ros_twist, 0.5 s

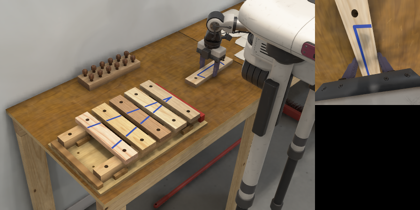R 580 -183 17, 1 0 -100, -100 -7 -1, 56. Base. Camera -292 1008 994, 54 -56 -63, -69 -72 4

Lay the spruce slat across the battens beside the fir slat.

twist: {linear: {x: -0.001, y: 0.005, z: 0.045}, angular: {x: 0.00, y: 0.00, z: 0.01}}
gripper: {position: 0.044}
cmd_vel: {linear: {x: 0.000, y: 0.000}, angular: {z: 0.000}}
